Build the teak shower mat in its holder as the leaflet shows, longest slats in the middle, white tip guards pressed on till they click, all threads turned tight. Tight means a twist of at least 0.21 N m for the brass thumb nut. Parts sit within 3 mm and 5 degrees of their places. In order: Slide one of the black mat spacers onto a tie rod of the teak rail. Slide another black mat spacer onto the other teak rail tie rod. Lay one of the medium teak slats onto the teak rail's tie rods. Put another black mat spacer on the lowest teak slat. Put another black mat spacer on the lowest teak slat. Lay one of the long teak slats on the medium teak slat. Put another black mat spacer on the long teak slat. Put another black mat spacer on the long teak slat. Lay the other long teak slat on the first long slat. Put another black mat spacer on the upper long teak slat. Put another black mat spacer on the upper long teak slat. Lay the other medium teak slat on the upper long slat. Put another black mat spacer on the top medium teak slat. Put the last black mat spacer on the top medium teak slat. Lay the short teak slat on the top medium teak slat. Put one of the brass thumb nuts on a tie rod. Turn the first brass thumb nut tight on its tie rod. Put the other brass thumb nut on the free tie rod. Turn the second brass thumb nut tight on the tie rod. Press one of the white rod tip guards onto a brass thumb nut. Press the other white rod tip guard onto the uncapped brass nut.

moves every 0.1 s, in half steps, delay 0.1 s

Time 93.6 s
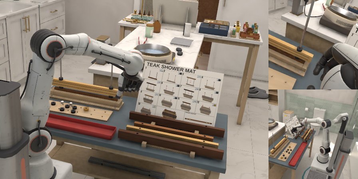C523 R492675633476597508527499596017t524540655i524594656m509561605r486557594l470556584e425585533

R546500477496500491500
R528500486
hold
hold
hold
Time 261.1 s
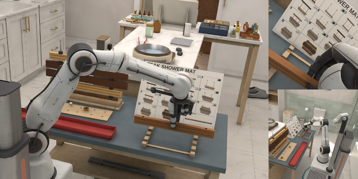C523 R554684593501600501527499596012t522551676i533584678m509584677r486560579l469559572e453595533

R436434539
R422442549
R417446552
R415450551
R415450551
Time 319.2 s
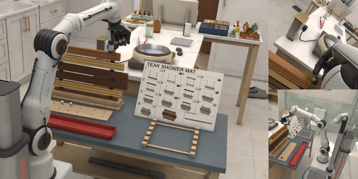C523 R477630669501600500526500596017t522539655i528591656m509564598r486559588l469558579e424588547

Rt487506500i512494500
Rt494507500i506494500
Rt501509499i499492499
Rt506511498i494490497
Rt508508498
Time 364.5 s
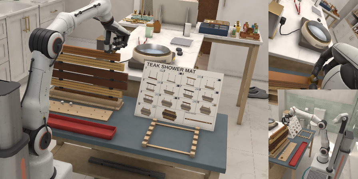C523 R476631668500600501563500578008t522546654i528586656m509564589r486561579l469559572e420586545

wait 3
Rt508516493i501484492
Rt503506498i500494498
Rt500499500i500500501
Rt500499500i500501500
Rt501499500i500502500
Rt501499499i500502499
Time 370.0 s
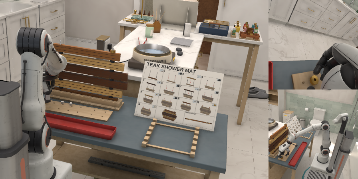C523 R387698653500600501443499582020t524538654i524596656m509562605r486557594l470555585e410584538

R502498500
hold
hold
hold
R501506513
R503514525500498500500
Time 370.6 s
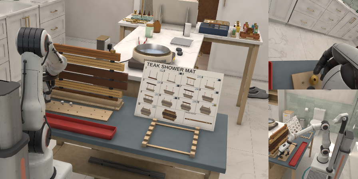C523 R387698654499600501443499582020t524538654i524596656m509562605r486557594l470555585e410584539

R504522529
R503526523
R503528513
R503524505502500498500
R502512500
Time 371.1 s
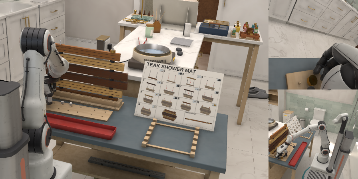C523 R388705660500600500442500582020t524538654i524596656m509562605r486557594l470555585e410587548

hold
hold
Rt500504500i500498500
Rt500506500i500496500
hold
Ri500496500
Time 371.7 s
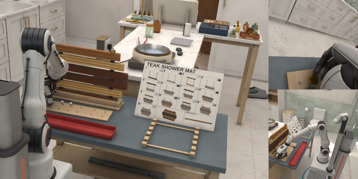C523 R388706660500600501442499582016t524541654i525594656m509562605r486557594l470555585e410587549

Ri500496500
Ri500496500
Rt500502500i500501500
Rt500500499i500498499
Rt501502498i501496498m500500497r500501497l500501497
Rt501505497i501492497m500500495r500500496l501500496
Rr500500496l501501496
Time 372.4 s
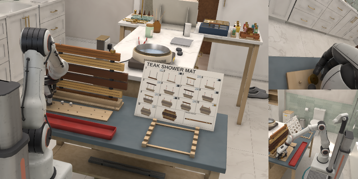C523 R388706660500600501442499582011t524544654i525590656m509561605r486557593l470556584e410587549

Rt500506499i501494498m500500495r500500496l501501496
Ri501494498m500500496r500500496
Rt500507498m500500496r500500496l500501497
Ri501493498m500500496r499501496l500501497
R500496498m500500496r499501496l500501497
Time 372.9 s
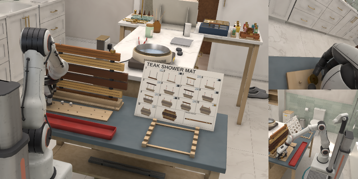C523 R388706660500600501442499582009t525544654i525588656m509562597r487557586l470557578e410587549

R500482498m500500496r500501496l500501497
R500466500m500501496r500501497l500501497
R502448500500502500500
R506438499500508500500m500502498r499502498
R512422501500518502500
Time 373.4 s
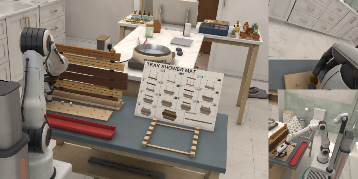C523 R388700660500600501443499582010t524545654i525588656m509563590r486558581l469559573e410586545

R518406502500528500500
R522394503500534500500r500502499
R522390503498536500500
R524392503498536500500
R524392503498536498500
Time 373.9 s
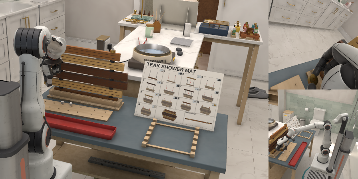C523 R392675661499600501465499594010t524545654i525588656m509564589r486561580l469559573e410583532

R524388503500536498500
R521388505500536498500
R521390505498536498500
R523390505498536498500
R523392507498536498500
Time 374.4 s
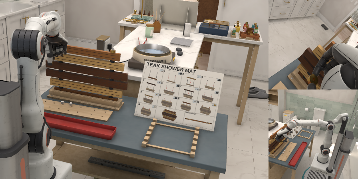C523 R398646662499600501498499600010t524545654i525588656m509564589r486561580l469559572e410583525

R523400515498534498500
R524422532498526500500
R523448546498518500500
R523472556498510498500
R520488558500506498500
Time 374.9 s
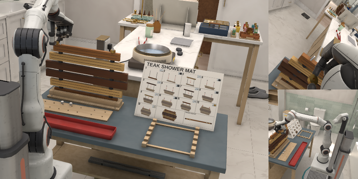C523 R404623668499600501526499597010t524545654i525588656m509564589r486561580l469559572e409583534

R520498560
R518502559
R516504550
R512502539
R508498520502500500500
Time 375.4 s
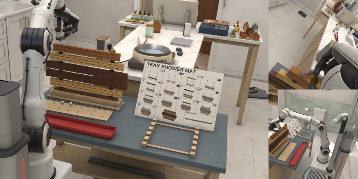C523 R409623684500600500528500596010t524545654i525588656m509564589r486561580l469559572e409588552

hold
hold
hold
hold
hold
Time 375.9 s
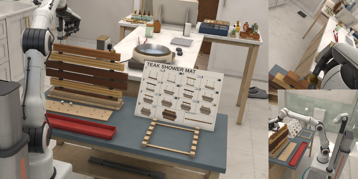C523 R410623687500600500528500596010t524545654i525588656m509564589r486561580l469559572e409589554

R498498498
R494498501
R491500502
R491500502
R492498500
R492496500
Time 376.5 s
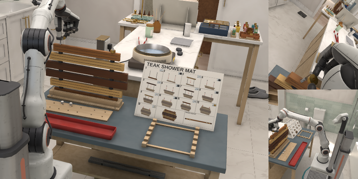C523 R408623688500600500528500596010t524545654i525588656m509564589r486561580l469559572e408589555

R492498500
R492498500
R492500500
R492500500
R494504501
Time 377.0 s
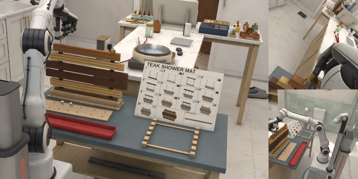C523 R405623688500600501528499596010t524545654i525588656m509564589r486561580l469559572e408590556

R498506500
R500508498
R503508497
R503508497t501506499i502492497
R503508497
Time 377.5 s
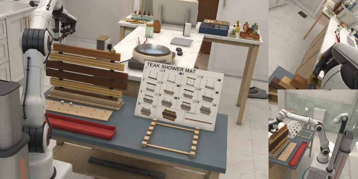C523 R404626689500600500528500596010t524545654i525588656m509564589r486561580l469559572e408590556

R500508498
R500506498
R501508496
R501508496
R500508498
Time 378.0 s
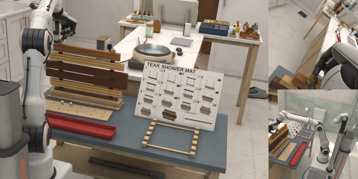C523 R404629689500600501528500596011t525544655i526587656m509564589r486561580l469559572e408589555

R500506498
R501506496
R500498498
R500496498
hold
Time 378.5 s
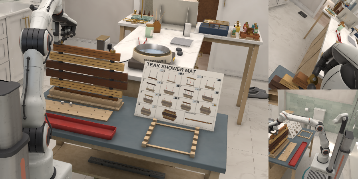C523 R405630689500600501528499596011t525544655i526587656m509564589r486561580l469559572e408589555

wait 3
Rt501508497m500500501r500500501l500500501
Rt500499499i500501499m500500502r500499502l500499502
Rt499495500i500505500m500499504r500499503l501499503
Rt496496500i504504500m500499504r500499503l501499503
Rt490499500i509501500m500500504r500500503
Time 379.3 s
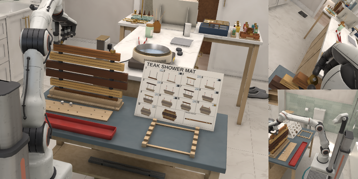C523 R404630689500600501528500596015t524541655i526591656m509563593r486560582l469558575e408589555

Rt486504500i513496500l500500502
Rt487506500i512494500m500500502r500500502
Rt494507500i506493500m500500502l501500502
Rt501509499i499492498r500499502
Rt506510498i494490497
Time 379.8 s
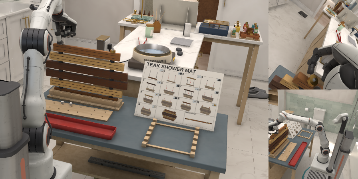C523 R404630689500600501528500596006t508547655i541584656m509563597r486560586l469558578e408589555

Rt508508498m500500501l500500501
Ri495493497
Rt508505498i495494497m500500501r500500501
Rt509505497i494494496
Rt510505497i493494496m500500501
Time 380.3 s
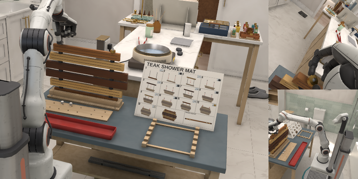C523 R405629689500600501528499596004t512548655i537583657m509563598r486559587l469558579e408589555

Rt511506497i494494496
Rt511507496i494494496
Rt510508496i495493496l501500501
Rt508509496i496493496
Rt504500500i497501500
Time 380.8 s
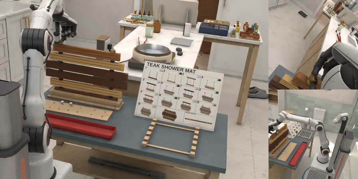C523 R405630689500600501528500596009t524544655i527586656m509563599r486559588l470558580e408589555

Rt502497500i498504500
Rt501495500i499506500
Rt498496500i501504500
Rt492498500i507501500
Rt486503500i513497500
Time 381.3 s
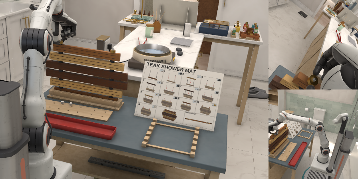C523 R404630689500600501528500596017t525540655i526592657m509563599r486559588l470558580e408589555

Rt484506500i515494500
Rt490507500i510493500
Rt498508499i502492499
Rt505510498i496491497
Rt507510497i494490496
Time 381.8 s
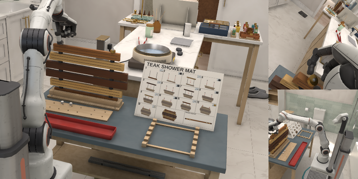C523 R404630689500600501528500596003t509548655i541583656m509563599r486559588l470558580e408589555

Rt507506498i495494497
Rt507505498i495494497
Rt508504498i494495497
Rt509505498i494495497
Rt510505497i493495496
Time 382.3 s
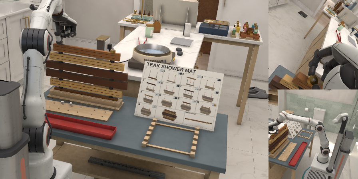C523 R404630689500600501528499596004t513548655i536583656m509563599r486559588l470558580e408589555

Rt510506496i493495496
Rt511507496i494494496
Ri496493497
Rt508509497i498493497
Rt503498500i498502500
